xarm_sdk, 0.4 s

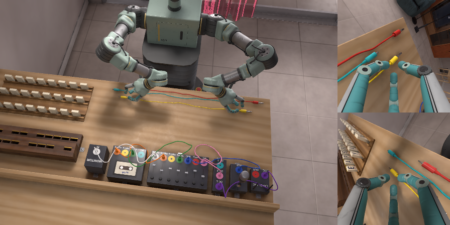R 398 -188 48, 0 -69 -72, -1 72 -69, 21, tips 0 -19 147, 16 9 146, -16 9 147. L 397 392 47, -1 69 -72, -1 72 69, 24, tips 0 20 147, 17 -10 147, -17 -10 147. Base. Camera 1314 124 1511, -49 -5 -87, -13 99 1
right.set_servo_cartesian([398.2, -188.1, 47.5, -136.3, -0.1, -179.7])
right.set_gripper_position(126)
right.move_thumb(0.0, -18.6, 146.7)
right.move_index(15.8, 9.2, 146.4)
right.move_middle(-16.3, 9.0, 147.0)
left.set_servo_cartesian([396.9, 392.4, 47.1, 136.4, 0.0, -178.9])
left.set_gripper_position(141)
left.move_thumb(0.0, 20.0, 147.0)
left.move_index(16.8, -9.9, 146.6)
left.move_middle(-17.3, -9.8, 146.7)
base.move(0.0, 0.0, 0.0)

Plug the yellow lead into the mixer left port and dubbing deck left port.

right.set_servo_cartesian([398.3, -205.2, 15.2, -133.2, 0.3, -179.6])
right.move_thumb(0.0, -18.9, 146.7)
right.move_index(16.0, 9.5, 146.4)
right.move_middle(-16.3, 8.9, 147.0)
left.set_servo_cartesian([397.0, 407.9, 15.0, 133.0, -0.2, -178.6])
left.set_gripper_position(140)
left.move_thumb(0.0, 19.8, 146.4)
left.move_index(17.6, -10.0, 146.7)
left.move_middle(-17.6, -9.4, 146.9)
base.move(0.0, 0.2, 0.0)
